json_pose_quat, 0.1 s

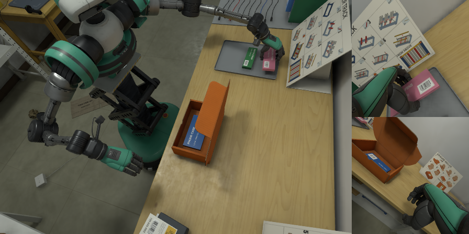R 396 -393 140, 9 2 -100, 96 26 9, 36, tips 15 21 124, 22 73 125, 4 73 125, -13 73 122, -28 75 109. L 695 396 49, 0 0 -100, -97 -23 0, 53, tips 15 -12 124, 21 -80 125, 4 -81 125, -12 -81 122, -27 -77 109. Base. Camera 765 -485 889, -36 38 -85, 87 47 -15
{"right": {"position": [0.396, -0.393, 0.140], "rotation": [0.029, 0.609, 0.792, 0.035], "gripper": 0.036, "thumb": [0.015, 0.021, 0.124], "index": [0.022, 0.073, 0.125], "middle": [0.004, 0.073, 0.125], "ring": [-0.013, 0.073, 0.122], "little": [-0.028, 0.075, 0.109]}, "left": {"position": [0.695, 0.396, 0.049], "rotation": [0.001, 0.783, -0.621, -0.002], "gripper": 0.053, "thumb": [0.015, -0.012, 0.124], "index": [0.021, -0.080, 0.125], "middle": [0.004, -0.081, 0.125], "ring": [-0.012, -0.081, 0.122], "little": [-0.027, -0.077, 0.109]}, "base": [0.000, 0.000, 0.000]}

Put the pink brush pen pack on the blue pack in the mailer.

{"right": {"rotation": [0.030, 0.608, 0.792, 0.035], "little": [-0.028, 0.074, 0.109]}, "left": {"position": [0.676, 0.377, 0.072], "rotation": [0.002, 0.783, -0.622, -0.003], "gripper": 0.038, "thumb": [0.015, -0.024, 0.124], "index": [0.021, -0.073, 0.125], "middle": [0.004, -0.077, 0.125], "ring": [-0.012, -0.079, 0.122], "little": [-0.027, -0.076, 0.109]}}
